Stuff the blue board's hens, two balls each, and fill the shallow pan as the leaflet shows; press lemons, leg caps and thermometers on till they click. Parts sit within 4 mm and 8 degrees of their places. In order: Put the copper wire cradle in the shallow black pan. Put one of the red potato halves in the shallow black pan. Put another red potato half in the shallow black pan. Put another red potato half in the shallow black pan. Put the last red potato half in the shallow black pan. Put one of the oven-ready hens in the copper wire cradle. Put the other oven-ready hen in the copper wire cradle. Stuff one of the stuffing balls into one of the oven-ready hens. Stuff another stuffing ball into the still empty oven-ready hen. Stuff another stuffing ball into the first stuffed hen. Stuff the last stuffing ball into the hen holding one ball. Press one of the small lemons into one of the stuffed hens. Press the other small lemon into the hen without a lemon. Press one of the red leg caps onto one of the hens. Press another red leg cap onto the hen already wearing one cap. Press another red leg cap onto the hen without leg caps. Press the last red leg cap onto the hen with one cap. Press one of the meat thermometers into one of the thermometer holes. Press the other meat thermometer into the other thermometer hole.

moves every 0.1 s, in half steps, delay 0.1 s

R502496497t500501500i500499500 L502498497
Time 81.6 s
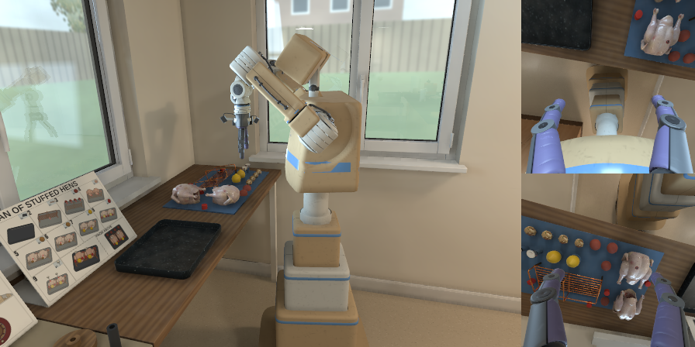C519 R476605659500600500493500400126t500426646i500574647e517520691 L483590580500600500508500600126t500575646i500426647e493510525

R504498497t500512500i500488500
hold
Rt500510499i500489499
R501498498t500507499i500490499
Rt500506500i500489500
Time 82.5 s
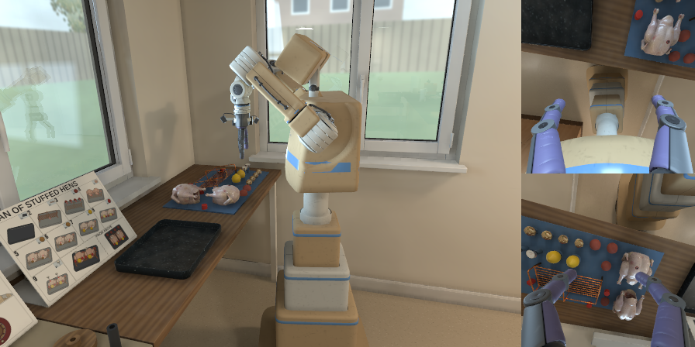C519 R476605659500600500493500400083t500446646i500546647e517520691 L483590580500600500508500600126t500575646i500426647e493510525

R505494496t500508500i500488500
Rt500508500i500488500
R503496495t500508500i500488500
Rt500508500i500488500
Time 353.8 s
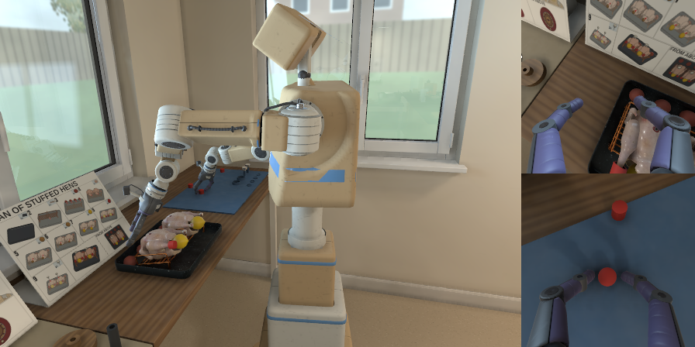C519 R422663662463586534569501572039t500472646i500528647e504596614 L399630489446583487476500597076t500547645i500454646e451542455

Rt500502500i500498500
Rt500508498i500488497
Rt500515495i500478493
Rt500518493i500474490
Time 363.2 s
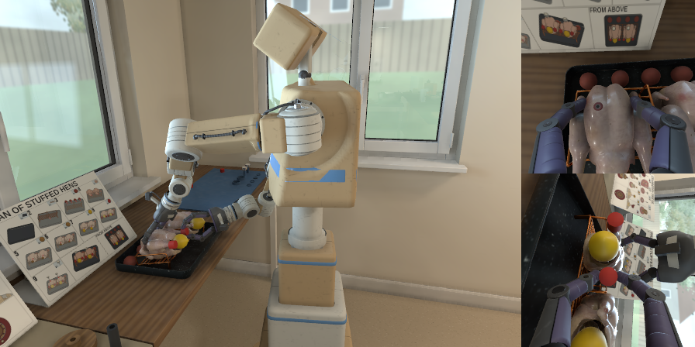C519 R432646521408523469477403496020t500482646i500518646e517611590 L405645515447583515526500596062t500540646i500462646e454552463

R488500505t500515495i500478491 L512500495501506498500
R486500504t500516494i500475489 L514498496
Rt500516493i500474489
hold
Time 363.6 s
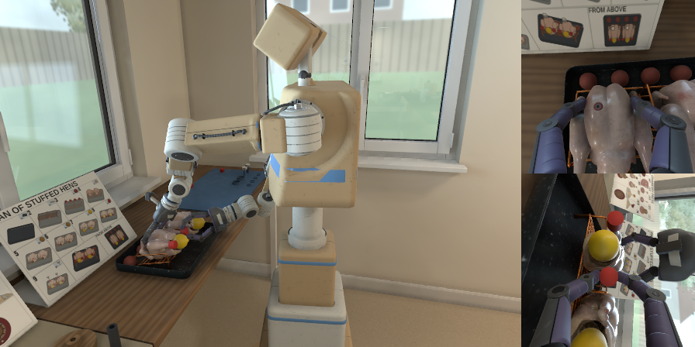C519 R432646521408523469477403497019t500482645i500518645e516611590 L405645515446583516527500596062t500540646i500462646e453552462

R494498503 L513500498501504498500
R498498503 L509500500501502498500
R500496500 L506500501499502497500
R503496499 L506500501499502497500
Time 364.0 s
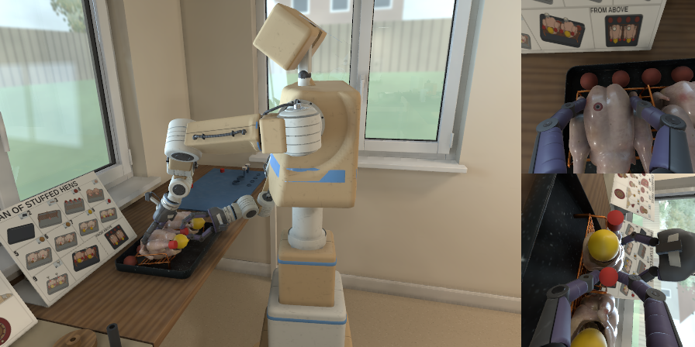C519 R432646521408523469477403496019t500482645i500518646e517611590 L405645515446583515526500597062t500540646i500462646e454552463

hold
Rt500514495i500478491
Rt500509498i500485495
Rt500511497i500482494
Rt500512496
Rt500510496i500484494
Rt500509497i500487495
Rt500507498i500490497
Rt500505498i500492497
R503498499t500504499i500493498
Rt500503499i500494499
R505496498i500495499 L505500498500500500500
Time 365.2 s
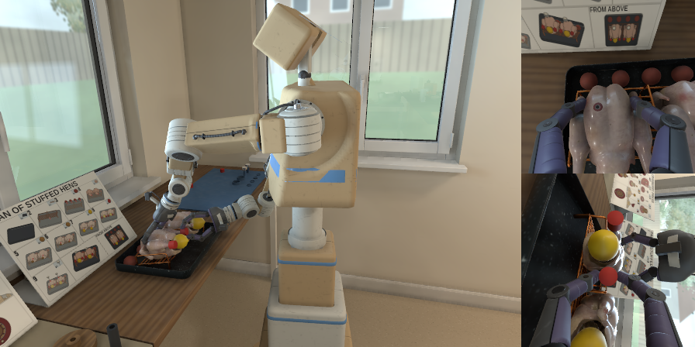C519 R432646521408523470477403496021t500481646i500519646e517612590 L405645515447583515526500596062t500540646i500462646e454552463

R510496499t500503499
R514496496t500503499
R516494495i500496498
hold
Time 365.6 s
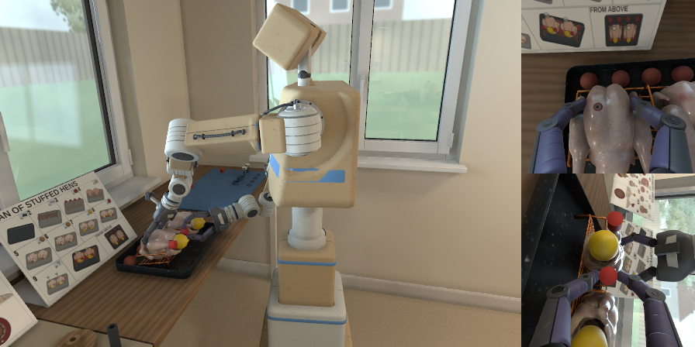C519 R434645521407523470477403497022t500480646i500519647e518612590 L405645515446583515526500597062t500540645i500462646e454552463

Rt500503499i500496499
hold
hold
R514494496t500502499i500496499
R520494493
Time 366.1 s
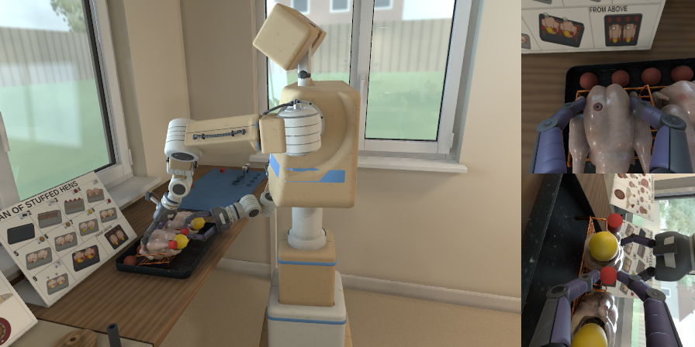C519 R434645521407523470477403496023t500480646i500519647e519612590 L405645515447583515526500596062t500540645i500462646e454552463

R523494492
R523492492 L504502500
R524492495t500502500i500499500 L506502501501502498500
R525492496t500501500 L508500502
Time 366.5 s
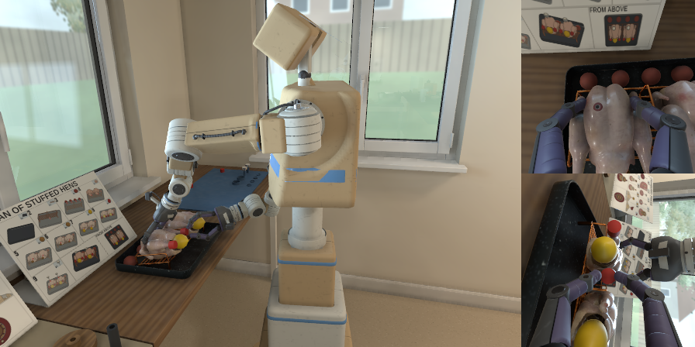C519 R439644520408523469477403496017t500482646i500516646e521613590 L405645515446583515527500596062t500539645i500461646e454552463

R518494496t500498500i500502500 L510500506501502498500
Rt500494500i500506500 L512500507501504498500
Rt500491500i500509500 L510500506
hold
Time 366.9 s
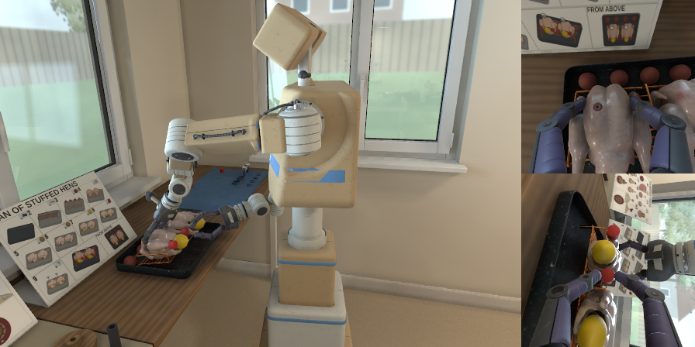C519 R442644519408523470477403496024t500479646i500519646e522613590 L405645516447583516528500596061t500539645i500461646e454552463

hold
hold
hold
hold
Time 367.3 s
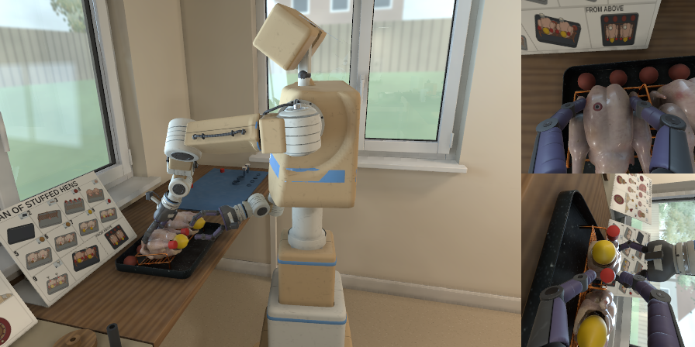C519 R442644519408523470477403496035t500474646i500525646e522613590 L405645516447583516529500596061t500539645i500461646e454552463

Ri500501500 L510500503
L511500504500498500500
L513500505
L513500505
hold
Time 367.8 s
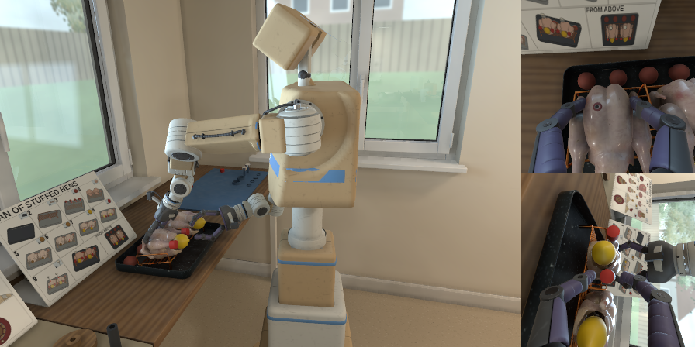C519 R442644519408523470477403496036t500474646i500526646e522613590 L406645516446583515528500596061t500539645i500461646e454552464

hold
R505490507497500489500 Lt500475494i500538489
R510480519494500478500e487488539 L509496505t500491499i500514498
R513470535491502467500e485482556 L506484506t500501500i500499500
R514460549487506461500t500499500e488480562 L498466503
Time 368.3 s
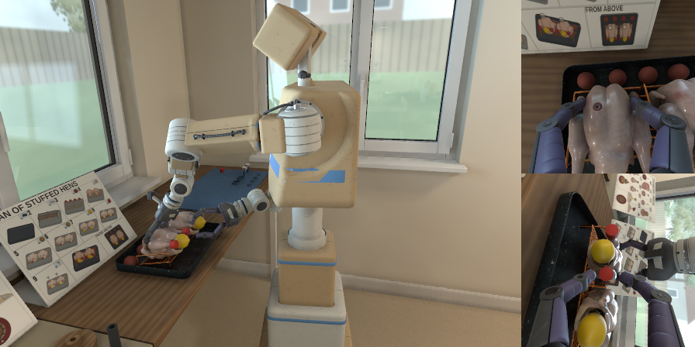C519 R443641522411533469466406500036t500473646i500526646e521611597 L406645517447583516528500596063t500539645i500460646e454551464

R508454571481518469500e501482556 L488446498t500504500i500497500
R499454591474532481500i500501500e514486545 L480436495t500507500i500493500
R494460602472542489500e521490532 L481444496
R490466609473546492500e522492526 L484456496500502500500
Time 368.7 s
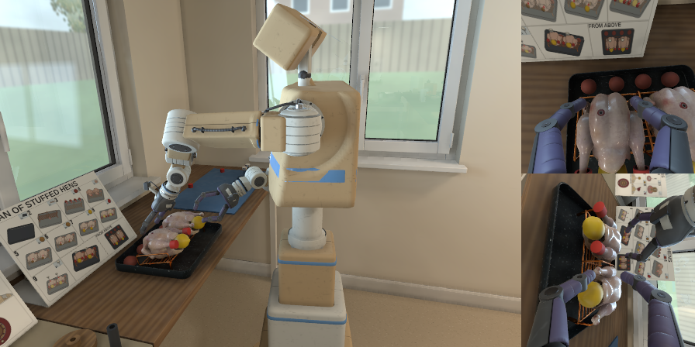C519 R444633539414546476449417522037t500473646i500527646e524608608 L403634517447583516528500596071t500544645i500457646e453543462

R488476612472548493500e519492527 L490474497
R489488611473548494500e515490527 L499492497
R488496612472548493500e511486529
R489500615472548493500e507480536 Lt500501501
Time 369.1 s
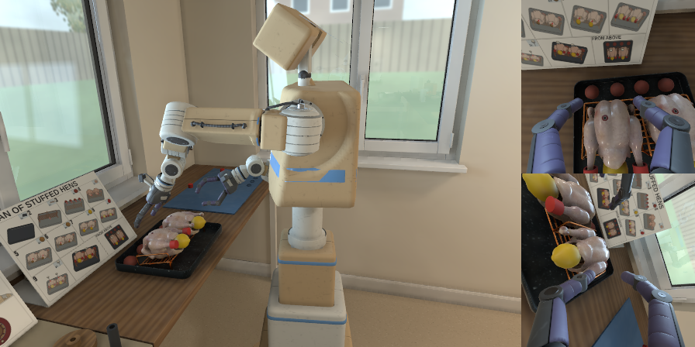C519 R441629564413549496458428555038t500473646i500527646e528605615 L401630517447583516529500596075t500546645i500454646e453541461

R489504613472548493500e504474539
R487504610472548493500e501468544
R486504611472548493500e503458552
R486504611473546492500
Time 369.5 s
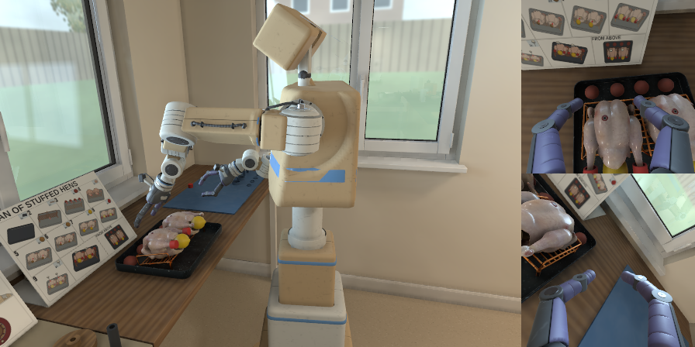C519 R438630590418555516479446581038t500473646i500527646e529597626 L401630517447583516529500596076t500547646i500454646e453541461

R488504599474542493500
R491504594476540494500
R493506590476538494500
R493508595474540493500
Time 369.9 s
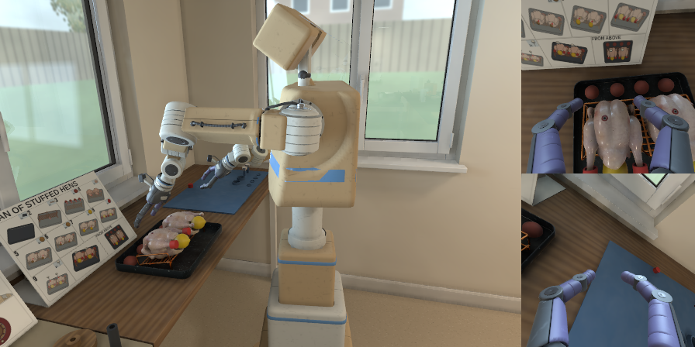C519 R435632610426562528502460592038t500473646i500527646e534593632 L401630517447583516529500596076t500547646i500454646e453541461

R494510602474542493500e495566422
R492512608473544492500e461550426
R488510612472546493500
R488510612472546493500
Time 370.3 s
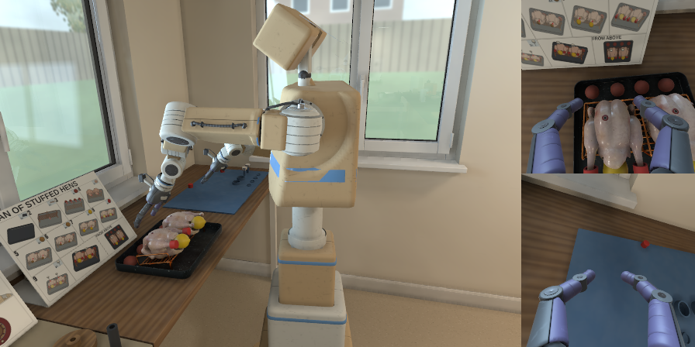C519 R434635633440572536530478593038t500473646i500527646e534605617 L401630517447583516529500596076t500547646i500454646e453541461

R486506607474544493500
R486504600476542494500
R490500588480536495500
R492496567486526497500
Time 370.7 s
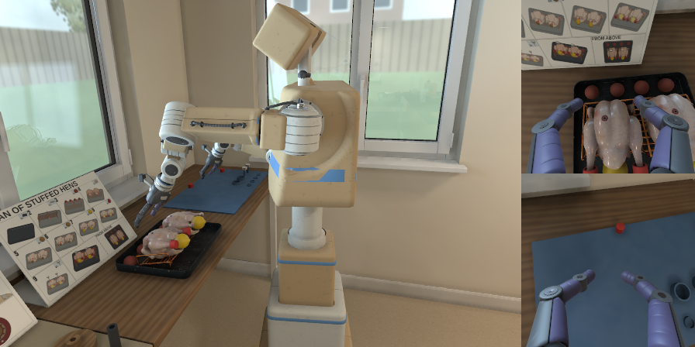C519 R431640660459584536561497579038t500473646i500527646e514601615 L401630517447583516529500596076t500547646i500454646e453541461

R495494541492518498500
R498492520
hold
hold
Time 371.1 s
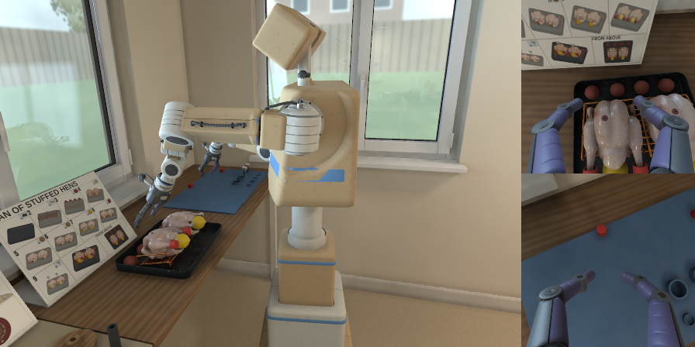C519 R430640668464587534569501572038t500473646i500527646e511597617 L401630517447583516529500596076t500547646i500454646e453541461

hold
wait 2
R501494498
R499492497
hold
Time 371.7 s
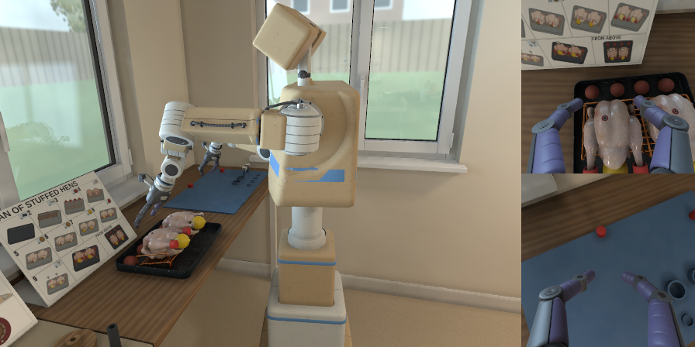C519 R430640668464586535569500572038t500473646i500527646e510597617 L401630517447583516529500596076t500547646i500454646e453541461

hold
hold
B499497503
B496493507
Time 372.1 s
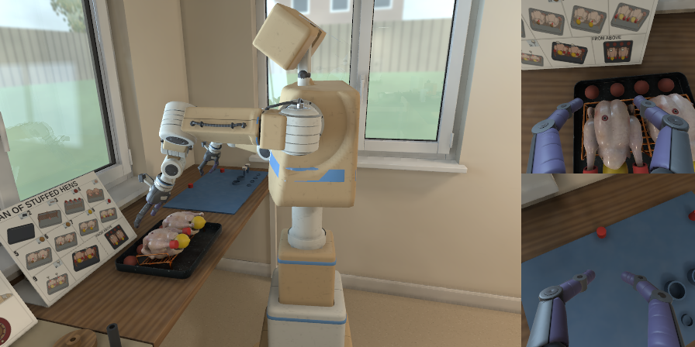C519 R429640668463586535569500572038t500473646i500527646e510597618 L401630517447583516528500596076t500547646i500454646e453541461

B492487511
B488482516
B484476521
B481470526
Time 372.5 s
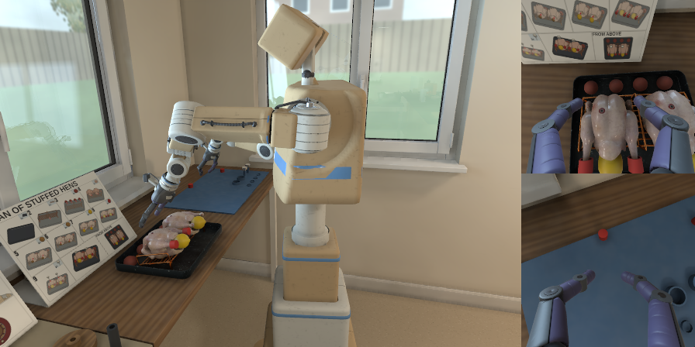C519 R428640669462586533566500575038t500473646i500527646e511597623 L407630517446583514524500597076t500547646i500454646e461541465

B479466530
B477462533
B474458536
B472455539
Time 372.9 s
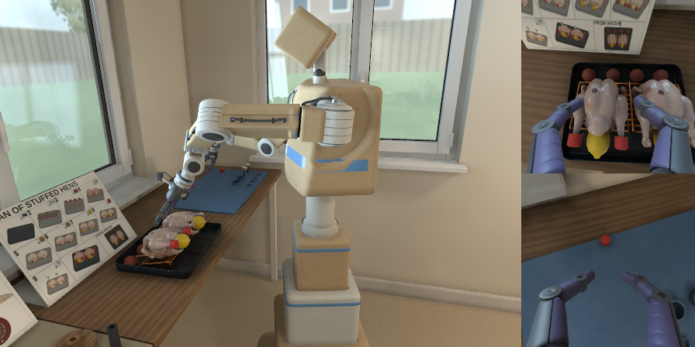C519 R424640673459586529558500582038t500473646i500527646e511597636 L418630520445583508514500599076t500547646i500454646e478541473

B472454540
R502496497 B471451542
B471451542
B471451542
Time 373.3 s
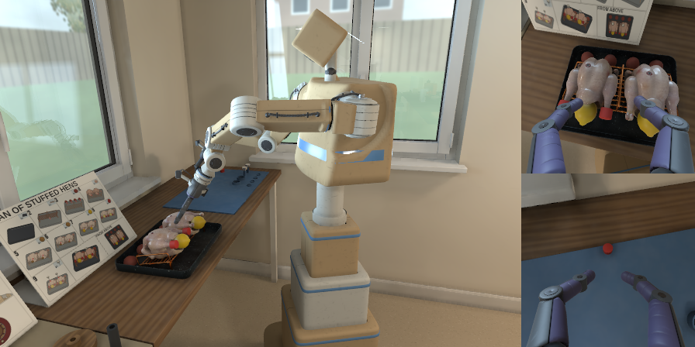C519 R419640677455586524547500588038t500473646i500527646e510597651 L433630524445583501502500600076t500547646i500454646e497541485

B471452542
B472454540
B472455539
B474458536
